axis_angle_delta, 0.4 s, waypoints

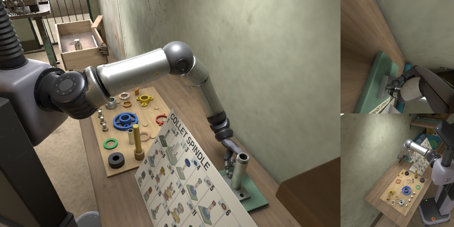R 243 -574 49, -68 2 -74, -5 -100 2, 1, tips 13 30 104, 13 51 105, 6 36 58, -9 35 52. Base. Camera -319 -584 730, 72 30 -62, 37 -93 -1

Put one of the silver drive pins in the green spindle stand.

position: 0.0 0.0 -0.6; gripper: 0.0; thumb: 0.1 0.4 -0.1; index: 0.0 -0.4 -0.1; middle: 0.0 0.0 -0.1; ring: 0.0 0.0 0.0
